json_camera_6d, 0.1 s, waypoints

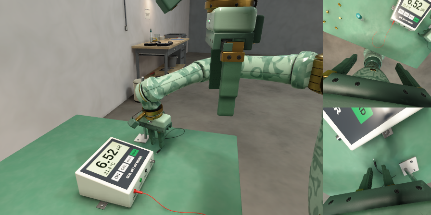R -15 128 747, 10 86 50, -83 -20 52, 26. L 93 -24 328, 1 92 39, 12 -39 91, 110. Camera 448, -1 -92 -39
{"right": {"position": [-0.015, 0.128, 0.747], "rotation": [-0.542, 0.470, -0.696, -0.834, -0.198, 0.516], "gripper": 0.026}, "left": {"position": [0.093, -0.024, 0.328], "rotation": [-0.993, -0.036, 0.110, 0.115, -0.387, 0.915], "gripper": 0.110}}

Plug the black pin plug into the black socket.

{"right": {"position": [-0.016, 0.129, 0.748], "rotation": [-0.543, 0.469, -0.696, -0.833, -0.199, 0.516], "gripper": 0.026}, "left": {"position": [0.093, -0.024, 0.328], "rotation": [-0.993, -0.036, 0.110, 0.115, -0.387, 0.915], "gripper": 0.110}}
